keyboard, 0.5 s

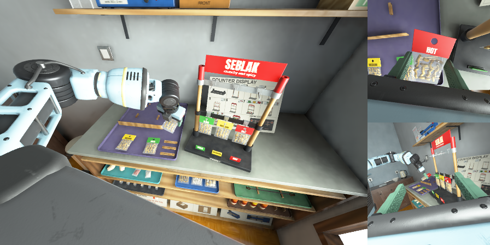R 459 292 95, -70 -18 69, 70 1 71, 101. L -54 419 479, -2 92 38, 89 19 -42, 67. Base. Head 21 42. Camera 585, 0 67 74, 100 0 0

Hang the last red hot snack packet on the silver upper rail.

L> d78 r39 s46 i14 e13 l5 x10
